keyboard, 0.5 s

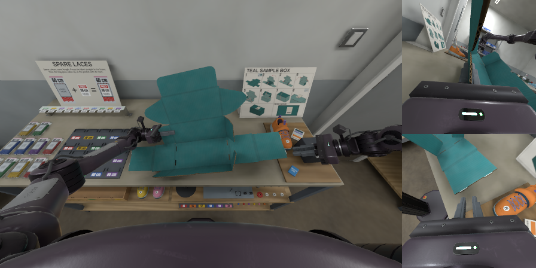R 411 503 294, -69 67 27, 37 1 93, 14. L -143 530 424, 98 -18 -2, -8 -33 -94, 2. Base. Head 0 52. Camera 1495, 0 79 61, 100 0 0

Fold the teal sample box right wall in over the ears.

R> a11 f38 s3 i1 e2 L> x2
